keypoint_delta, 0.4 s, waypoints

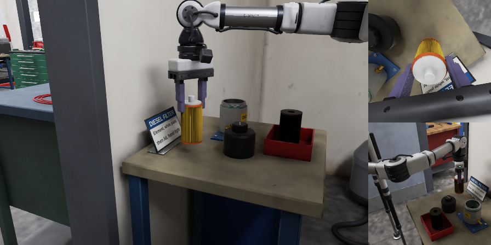R 17 184 744, 0 100 0, -82 0 -58, 55. Base. Camera 324, 0 30 96, 100 1 0

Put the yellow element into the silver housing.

R592415610496500497503500502 B500500500
